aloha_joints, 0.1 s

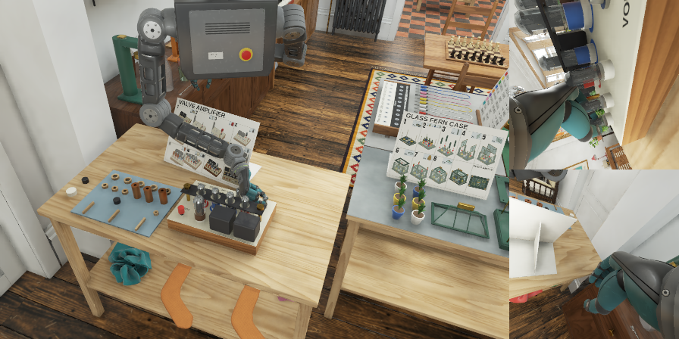R joints 44 22 -73 99 68 -62 -35, 378 76 1054, 0 -1 -100, -17 99 -1, 34, tips 15 22 125, 24 72 126, 7 71 126, -10 40 66. L joints -4 11 -112 79 73 -43 -171, -310 -103 910, -46 -78 -42, 86 -51 -1, 5, tips 14 -31 124, 16 -59 125, 6 -45 63, -10 -43 56. Torso joints 596. Base. Camera -1348 141 1936, 76 -15 -63, -17 -98 3
[-0.069, 0.189, -1.961, 1.387, 1.283, -0.747, -2.992, 0.05, 0.014, -0.031, 0.124, 0.016, -0.059, 0.125, 0.006, -0.045, 0.063, -0.010, -0.043, 0.056, 0.766, 0.385, -1.266, 1.727, 1.193, -1.086, -0.619, 0.35, 0.015, 0.022, 0.125, 0.024, 0.072, 0.126, 0.007, 0.071, 0.126, -0.010, 0.040, 0.066, 0.596, 0.000, 0.000, 0.000]

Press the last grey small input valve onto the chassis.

[-0.069, 0.189, -1.961, 1.386, 1.282, -0.747, -2.993, 0.00, 0.014, -0.032, 0.124, 0.016, -0.058, 0.125, 0.006, -0.045, 0.063, -0.010, -0.043, 0.056, 0.765, 0.385, -1.266, 1.727, 1.192, -1.086, -0.619, 0.35, 0.014, 0.022, 0.125, 0.024, 0.072, 0.126, 0.007, 0.071, 0.126, -0.010, 0.040, 0.066, 0.596, 0.000, 0.000, 0.000]
